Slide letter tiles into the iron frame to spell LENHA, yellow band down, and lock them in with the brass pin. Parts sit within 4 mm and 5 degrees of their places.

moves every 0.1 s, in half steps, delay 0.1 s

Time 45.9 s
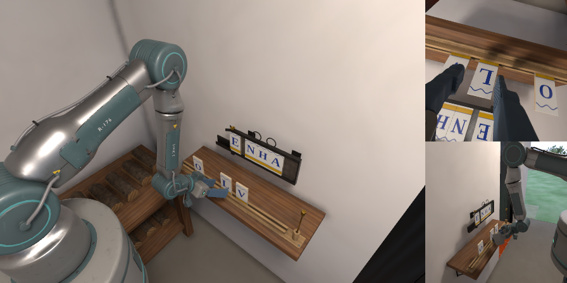C540 R488689413555564553431500572060e462555392

R516524518500498500500
R520528523
R518524519
R515514516
R511508509
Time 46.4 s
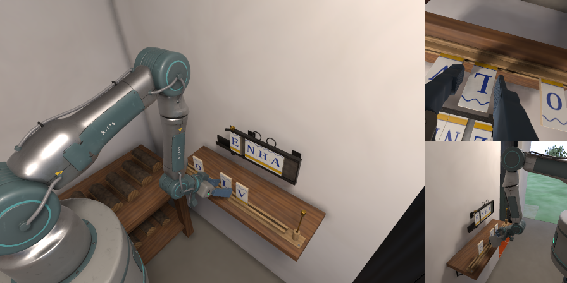C540 R493696419555564553430500572060e464560393

R510504505
hold
R502498499
hold
R499498498500500500482
hold
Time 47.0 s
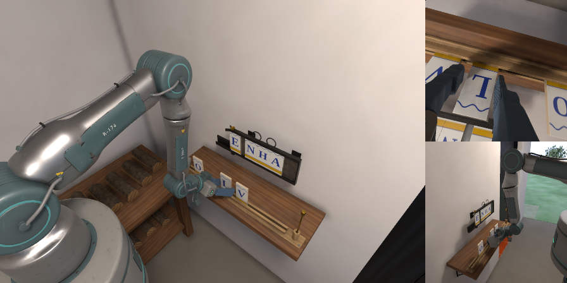C540 R495697420555564553430500572060e464561393

hold
hold
hold
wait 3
R498480499
R500458500
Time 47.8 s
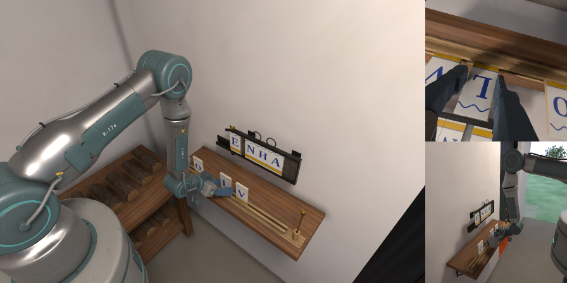C540 R495697420555565553430500572054e464560392

R506428505
R512406511
R520394523
R523396535
R510408553
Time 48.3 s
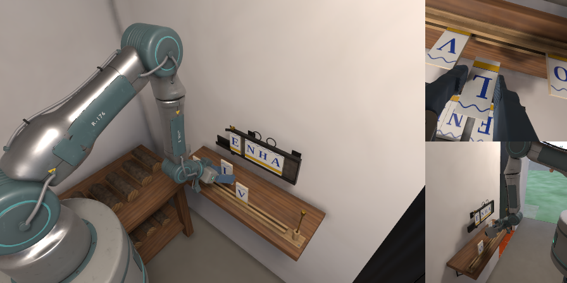C540 R498675424555565553430500572054e459536386

R488422571
R464440582
R452454583
R454466575
R464474559502498501500
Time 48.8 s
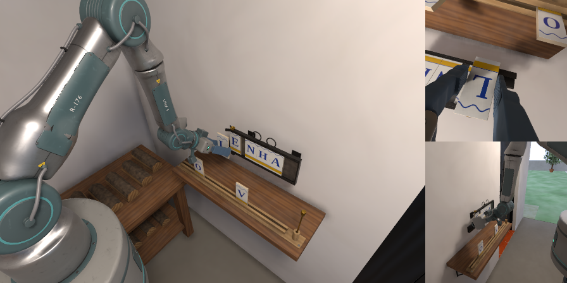C540 R491659444555565553430501572054e442525389

R476482539
R486486521
R492492507
hold
R499498496500500500500
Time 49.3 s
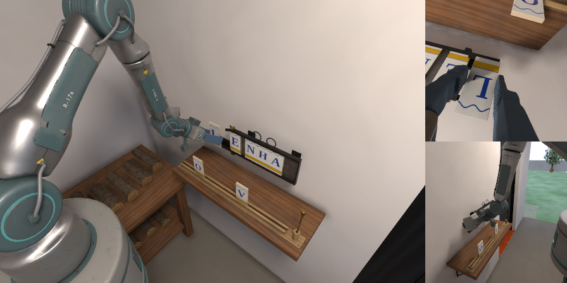C540 R486656452554565554430499571054e438524390

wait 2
R499496498
R502496499
R511496509
R520498519499500498500
R527504525501500498500
